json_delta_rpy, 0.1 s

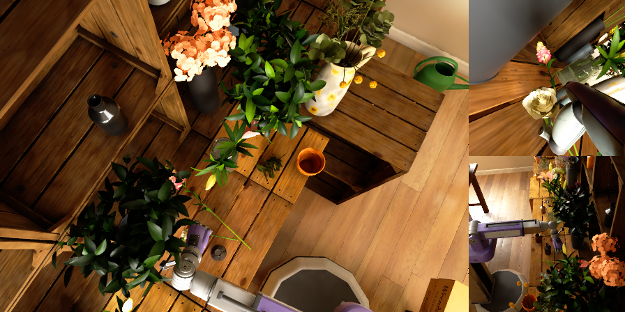R 664 -55 21, -12 -19 -98, 45 -88 12, 0, tips 18 39 103, 20 54 104, 7 33 76, -8 30 69, -17 31 61. Camera 531 -53 1344, 13 -23 -97, -86 -51 1

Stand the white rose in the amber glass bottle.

{"arm": {"position": {"x": -1.3, "y": 0.4, "z": 5.3}}}
